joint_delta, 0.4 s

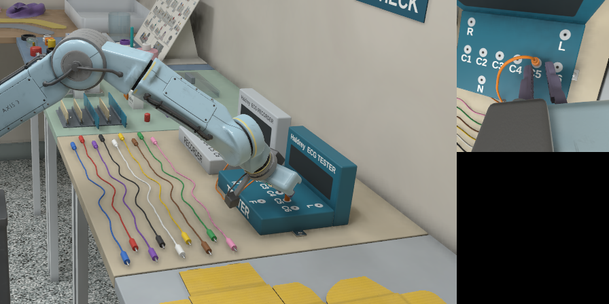R joints 113 47 1 74 44 43 -95, -121 -701 73, 27 -66 -70, -92 -38 0, 19. Torso joints 397. Base. Camera -1291 -114 659, 87 -34 -37, -34 -94 8

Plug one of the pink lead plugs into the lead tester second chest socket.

R454446422510332577512499 B500500500
